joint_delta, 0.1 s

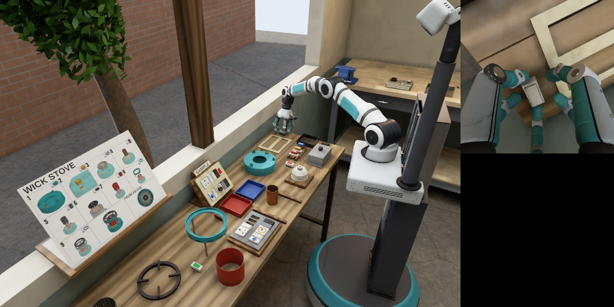R joints 42 67 51 14 68 -48, 614 -419 29, 7 23 -97, 100 0 8, 50, tips 0 -32 147, 32 -11 146, 20 27 146, -20 27 146, -32 -11 146. Torso joints 664. Base. Camera 156 1370 1056, 36 -76 -54, -92 -39 -5

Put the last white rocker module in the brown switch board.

R500500500500500500493t500503500i498501500m498498500r502498500l502501500 B500500500
